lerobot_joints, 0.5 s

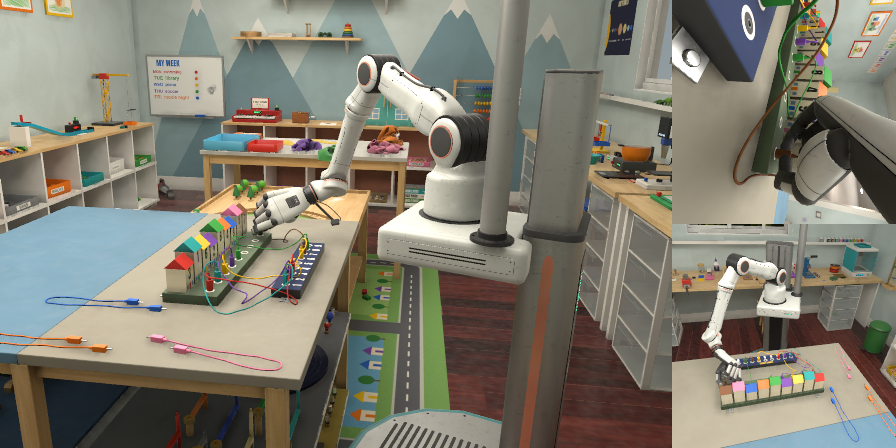R joints 32 61 91 -67 -70 -11, 734 -160 798, 80 -3 -60, 10 99 9, 0, tips 21 53 153, 26 81 158, 9 65 89, -15 61 79, -32 60 72. Torso joints 575. Base. Camera -274 1303 1338, 43 -86 -28, -89 -45 2
{"j1.pos": 31.8, "j2.pos": 61.2, "j3.pos": 91.1, "j4.pos": -66.5, "j5.pos": -69.8, "j6.pos": -11.2, "grip.pos": 0, "thumb_x.pos": 20.6, "thumb_y.pos": 52.7, "thumb_z.pos": 153.5, "index_x.pos": 26.3, "index_y.pos": 80.6, "index_z.pos": 157.6, "middle_x.pos": 9.3, "middle_y.pos": 64.6, "middle_z.pos": 88.8, "ring_x.pos": -14.6, "ring_y.pos": 61.1, "ring_z.pos": 78.8, "little_x.pos": -31.5, "little_y.pos": 59.8, "little_z.pos": 71.8, "t1.pos": 575.4, "forward.pos": 0.0, "left.pos": 0.0, "turn_left.pos": 0.0}

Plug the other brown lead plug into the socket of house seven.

{"j1.pos": 31.8, "j2.pos": 61.2, "j3.pos": 91.0, "j4.pos": -66.6, "j5.pos": -70.0, "j6.pos": -11.4, "grip.pos": 0, "thumb_x.pos": 26.7, "thumb_y.pos": 74.1, "thumb_z.pos": 142.4, "index_x.pos": 30.7, "index_y.pos": 57.9, "index_z.pos": 142.8, "middle_x.pos": 9.3, "middle_y.pos": 63.7, "middle_z.pos": 88.8, "ring_x.pos": -14.9, "ring_y.pos": 61.4, "ring_z.pos": 79.2, "little_x.pos": -30.9, "little_y.pos": 59.7, "little_z.pos": 71.9, "t1.pos": 575.8, "forward.pos": -0.1, "left.pos": -0.1, "turn_left.pos": 0.0}
